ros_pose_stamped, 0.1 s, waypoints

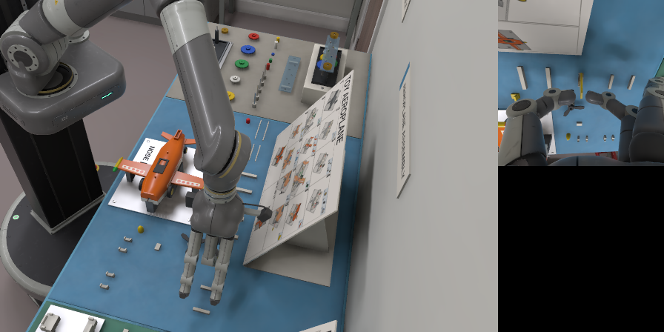R 661 -11 50, 3 -6 -100, 48 -88 7, 15, tips 0 -21 158, 30 119 162, 0 18 160, -30 122 159. Base. Camera 1006 -385 887, -40 53 -75, 75 66 7
pose: {position: {x: 0.6607, y: -0.0106, z: 0.0496}, orientation: {x: 0.969, y: 0.246, z: 0.009, w: 0.035}}
gripper: {position: 0.0154}
thumb: {thumb_x: 0.0000, thumb_y: -0.0210, thumb_z: 0.1575}
index: {index_x: 0.0303, index_y: 0.1192, index_z: 0.1618}
middle: {middle_x: 0.0000, middle_y: 0.0176, middle_z: 0.1598}
ring: {ring_x: -0.0303, ring_y: 0.1220, ring_z: 0.1594}
base: {forward: 0.0000, left: 0.0000, turn_left: 0.000}

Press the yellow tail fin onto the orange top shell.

pose: {position: {x: 0.6638, y: -0.0141, z: 0.0351}, orientation: {x: 0.970, y: 0.240, z: 0.010, w: 0.034}}
gripper: {position: 0.0156}
thumb: {thumb_x: 0.0000, thumb_y: -0.0211, thumb_z: 0.1574}
index: {index_x: 0.0303, index_y: 0.1227, index_z: 0.1584}
middle: {middle_x: 0.0000, middle_y: 0.0185, middle_z: 0.1602}
ring: {ring_x: -0.0303, ring_y: 0.1256, ring_z: 0.1559}
base: {forward: -0.0001, left: 0.0000, turn_left: 0.000}
